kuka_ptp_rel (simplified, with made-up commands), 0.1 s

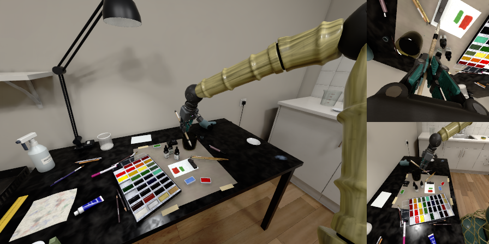R joints 154 31 22 108 -54 -42 25, 777 -252 217, 39 6 -92, -24 97 -3, 10. Torso joints 429. Base. Camera 138 -30 561, 86 -29 -42, -32 -95 0

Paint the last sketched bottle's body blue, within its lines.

PTP_REL {A1 0.67, A2 0.77, A3 0.23, A4 2.50, A5 0.06, A6 0.60, A7 -1.25}
GRIP(0.1)
